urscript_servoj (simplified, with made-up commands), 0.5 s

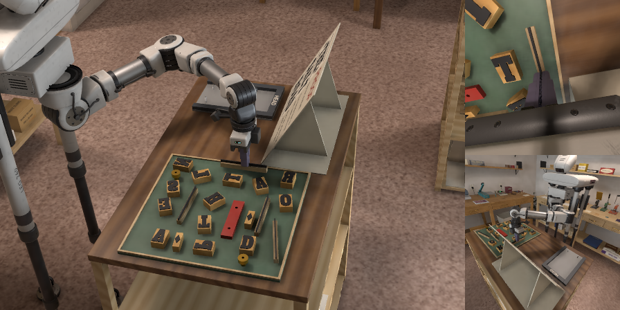R joints -58 97 84 101 82 93 135, 745 57 48, 1 -1 -100, -1 100 -1, 2. Torso joints 613. Base. Camera 1181 -1363 1226, -25 75 -61, 96 28 -5
servoj([-1.0072, 1.6945, 1.4727, 1.7669, 1.4341, 1.6296, 2.3594])
rq_move(251)
set_torso([0.613])
set_base([0.000, 0.000, 0.0000])

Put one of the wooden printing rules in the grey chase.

servoj([-1.1543, 1.7489, 1.3963, 1.9101, 1.3483, 1.6659, 2.1193])
rq_move(255)
